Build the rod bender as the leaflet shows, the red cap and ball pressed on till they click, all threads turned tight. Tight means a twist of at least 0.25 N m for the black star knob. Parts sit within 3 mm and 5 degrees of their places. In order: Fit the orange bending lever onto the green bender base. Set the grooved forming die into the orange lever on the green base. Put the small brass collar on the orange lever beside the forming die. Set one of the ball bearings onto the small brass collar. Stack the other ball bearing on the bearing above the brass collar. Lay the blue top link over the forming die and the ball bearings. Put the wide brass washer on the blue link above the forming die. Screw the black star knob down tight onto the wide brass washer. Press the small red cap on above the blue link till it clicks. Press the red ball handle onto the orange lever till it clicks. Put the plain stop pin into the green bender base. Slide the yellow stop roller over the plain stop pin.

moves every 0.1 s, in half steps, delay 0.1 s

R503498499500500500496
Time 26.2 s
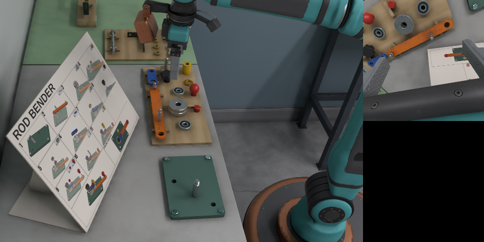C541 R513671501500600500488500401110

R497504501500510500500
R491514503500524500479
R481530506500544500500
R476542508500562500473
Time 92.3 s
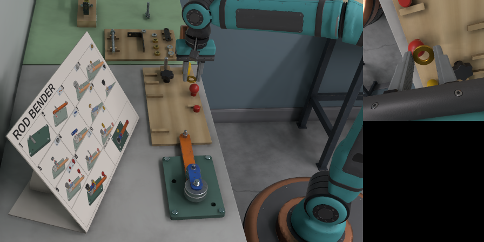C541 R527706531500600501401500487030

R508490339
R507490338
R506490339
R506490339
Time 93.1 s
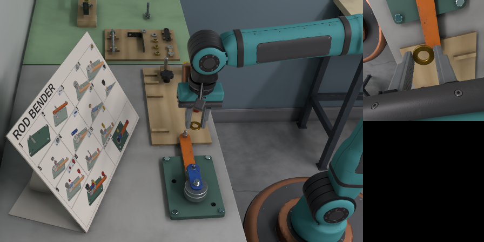C541 R529703473499600501401500487030

R506492342
R506496346
R506504366
R504512391
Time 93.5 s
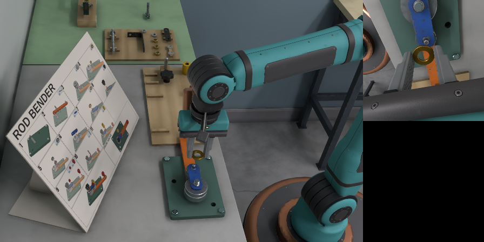C541 R529701445499600501401499487030

R505518433
R504518466
R501512491
hold
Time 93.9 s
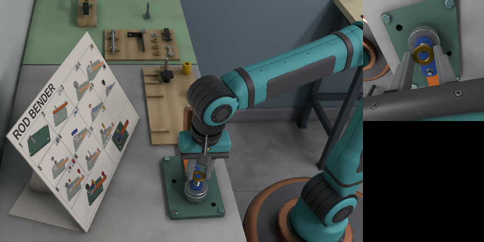C541 R530705433499600500401500486030

hold
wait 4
R502498504
hold
hold
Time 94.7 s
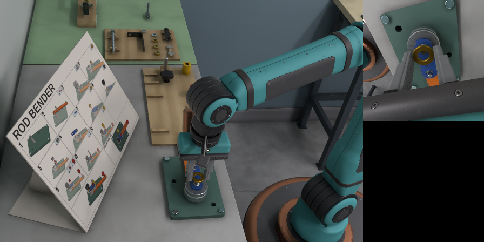C541 R530705433500600500401500486030

hold
R503506499
R503516499
R502524501
R502522501
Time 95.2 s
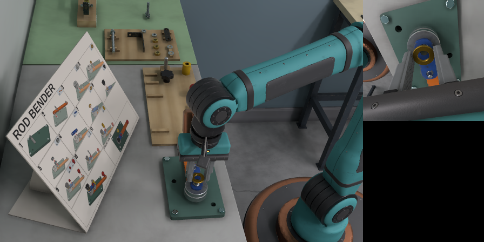C541 R530707433500600500401500486030

R502518501
R502514501
R502508501
hold
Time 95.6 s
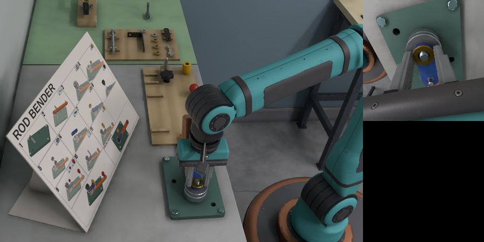C541 R530711433500600500401500486030

hold
R502500501500500500510
hold
hold
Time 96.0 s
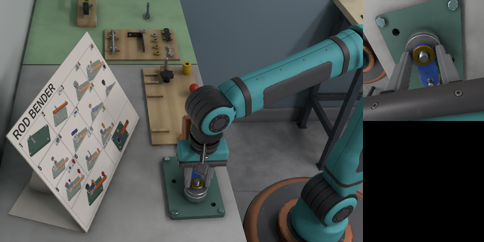C541 R530711433500600500401500486041

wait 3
R502480501
R502462504500496500500
R500446522500484500500
R497448544500468500500
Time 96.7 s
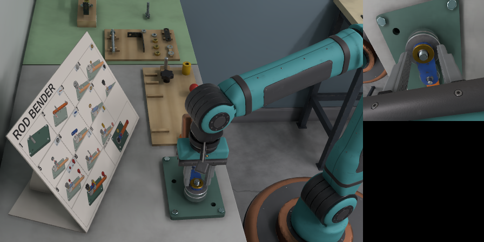C541 R529709433500600500401500486041

R487460579500446500500
R482476604500430500503
R479492619500418500500
R482498619500414500500
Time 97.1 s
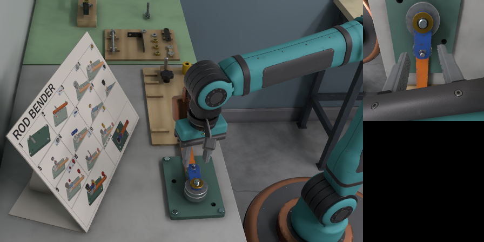C541 R527701445500600500409500458044

R484502612502412501500
R484502608502412501504
R484502605502412501500
R483502602502412501500
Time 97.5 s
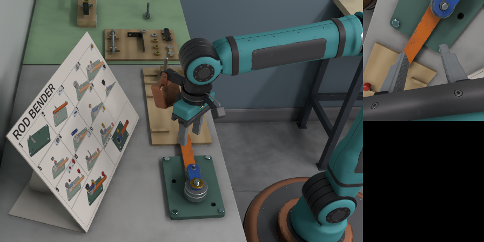C541 R524701466500600499444499417048

R484502601502412501500
R484502598502412501500
R485502596502412501500
R485502596502412501503
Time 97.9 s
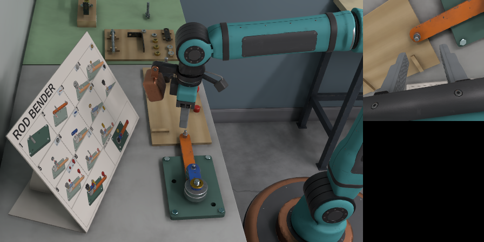C541 R521702484500600499497499400048

R485502596502412501500
R485502596502412501500
R485502596500412500500
R484502598500412500500
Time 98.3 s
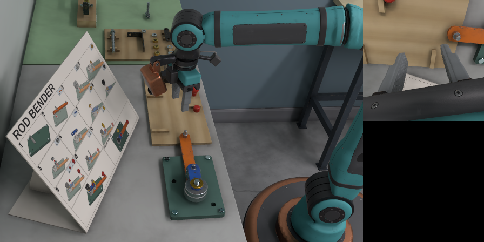C541 R518703501500600500550500413051

R483500602502412501500
R482502604502412501500
R482502609502412501500
R481502613503414499500
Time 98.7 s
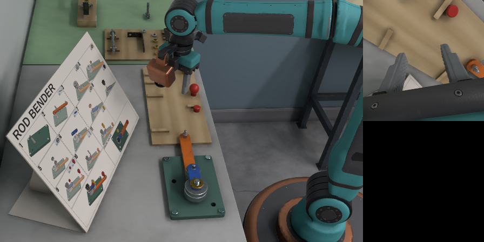C541 R514703520500600499588500453051

R482506619503416499500
R480508617503422499500
R483516602500438500500
R486520580500458500500
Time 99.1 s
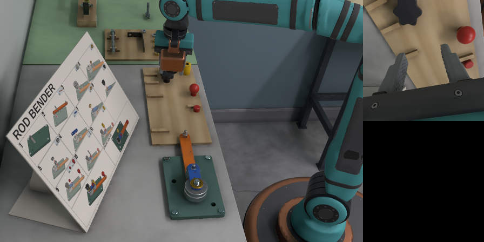C541 R511705541500600500600500504051

R493522549500478500500
R499516523
R499508504503498499500
R501502498
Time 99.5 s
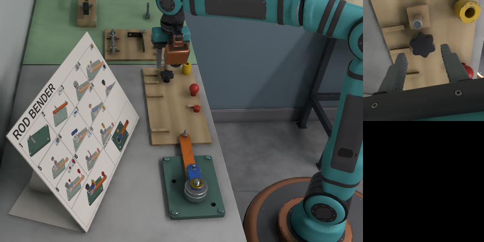C541 R509709552500600499597500523051

hold
hold
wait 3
R502496497
hold
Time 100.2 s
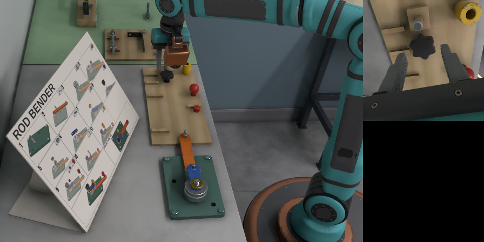C541 R509709552500600500597500523051

hold
R502498497
hold
hold
R501510498
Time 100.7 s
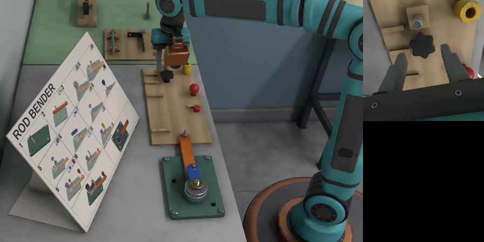C541 R509709552500600500597500523051

R498522499
R498536499
R500538500
R503530499
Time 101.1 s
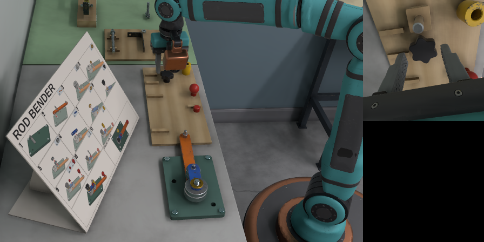C541 R508714552500600500597500523051

R503518499
R501506498
hold
hold
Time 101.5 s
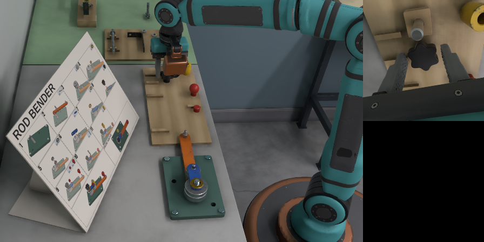C541 R508718552500600500597500523051

hold
R501498498500498500476
hold
hold
hold
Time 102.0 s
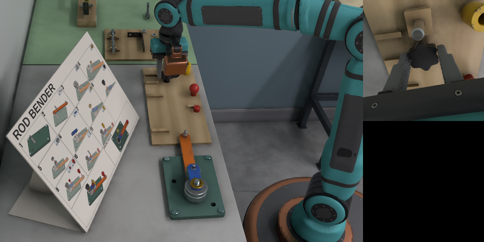C541 R508718552500600500597500524040

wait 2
R505478493500498500500
R505460482500494500500
R511446445501482503500
R519450404500470500500
R527460368500458500500
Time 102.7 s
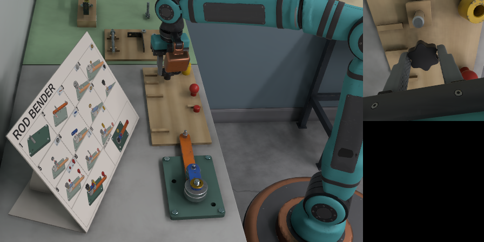C541 R509712549500600500596500528040

R528470352500450500500
R530478346499446502500
R528480345498442499500
R528478345498438499500
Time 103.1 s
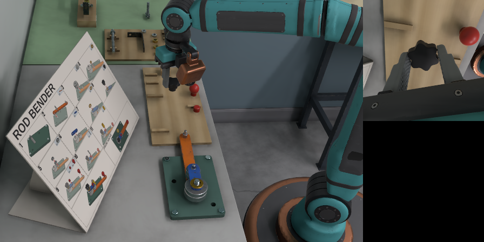C541 R513707524500600501584500554040

R528480345498436499500
R531480344497436501500
R531480344497436501500
R531480344498436499500
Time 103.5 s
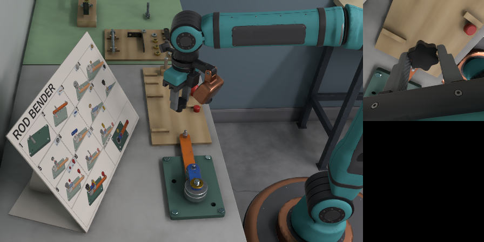C541 R518703496500600501557499582040

R528480345498438499500
R528480345498440499500
R530480346498442499500
R530482346498446499500
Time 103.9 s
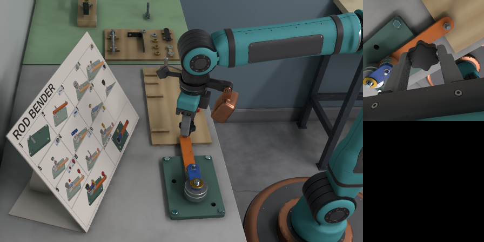C541 R523700468500600501521499598040

R528484352497452501500
R525494372497464501500
R521506398497476501500
R514514437498488499500
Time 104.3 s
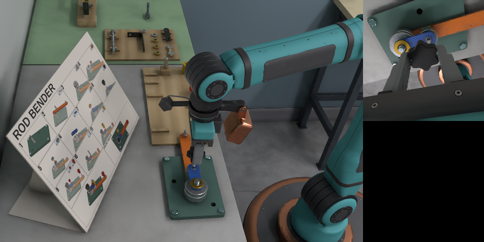C541 R528697441499600501491499600040

R507514468498494499500
R501510491
hold
hold
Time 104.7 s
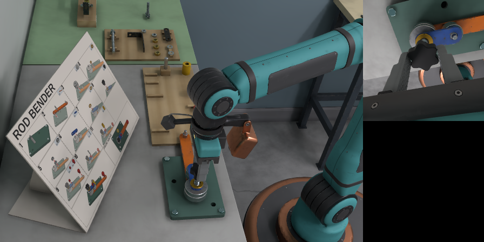C541 R530700433500600500485500599040

hold
hold
hold
R502498504
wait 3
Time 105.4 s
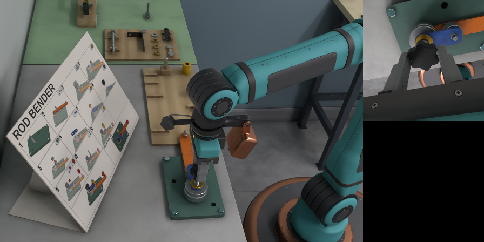C541 R530700433500600500485500599040

R503506502
R503516502
R503520502
R502514501
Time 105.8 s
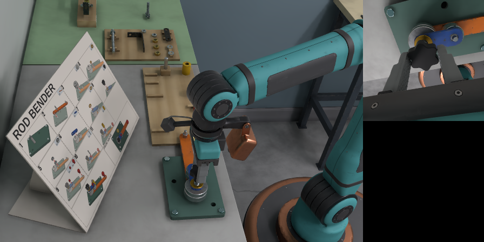C541 R530702433500600500485500599040

R502506501
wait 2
R502506501500516500500
R502506501500538500500
R502506501500574500500
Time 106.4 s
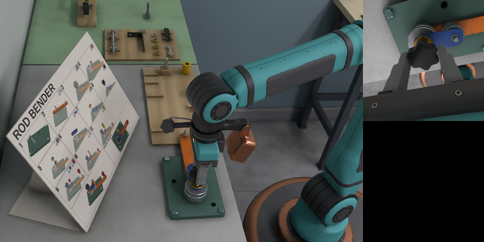C541 R530703433500600500490500600041

R503504502499604502500
R503504502499624502500
R503504502500630500500
R503504502500630500500
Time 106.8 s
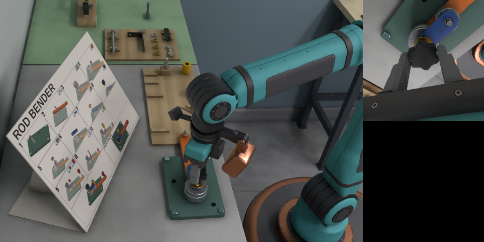C541 R530703433500600500551500586040

R503504502502630501500
R503504502500630500500
R503504502500630500500
R503504502500632500500
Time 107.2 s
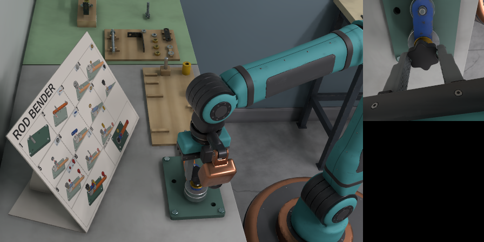C541 R530703433500600499598500522040

R503504502500632500500
R503504502500632500500
R505502503500630500500
R505502503500630500500
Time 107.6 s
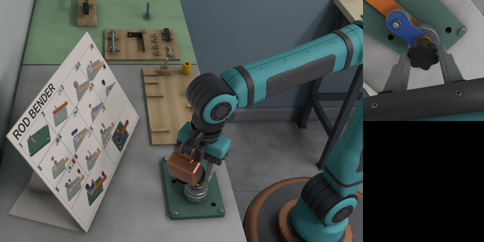C541 R529703433500600500583500443040

R505502503500630500500
R505502503500632500500
R506502502500632500500
R506502502500630500500
